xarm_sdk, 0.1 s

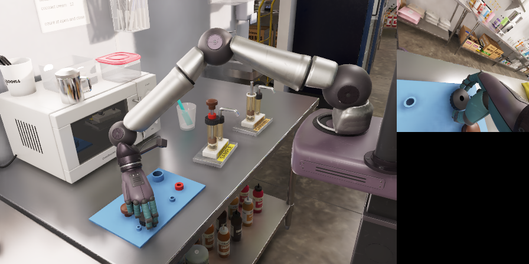R 479 337 26, 0 0 -100, -81 59 0, 56, tips 15 11 124, 24 82 125, 6 82 126, -10 40 66, -22 39 60. Base. Camera -24 889 660, 45 -76 -46, -87 -50 -3
arm.set_servo_cartesian([479.0, 337.1, 25.9, 179.7, 0.1, -126.2])
arm.set_gripper_position(492)
arm.move_thumb(15.1, 11.3, 124.5)
arm.move_index(23.5, 81.7, 125.4)
arm.move_middle(5.8, 82.1, 125.7)
arm.move_ring(-10.0, 40.4, 65.9)
arm.move_little(-21.5, 38.8, 59.6)
base.move(0.0, 0.0, 0.0)

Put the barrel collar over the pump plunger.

arm.set_servo_cartesian([479.0, 337.2, 26.0, 179.8, 0.1, -126.2])
arm.set_gripper_position(418)
arm.move_thumb(15.1, 15.3, 124.5)
arm.move_index(23.5, 76.7, 125.4)
arm.move_middle(6.8, 76.1, 125.7)
arm.move_ring(-10.1, 40.6, 65.2)
arm.move_little(-20.9, 39.5, 59.6)
base.move(0.0, 0.1, 0.0)
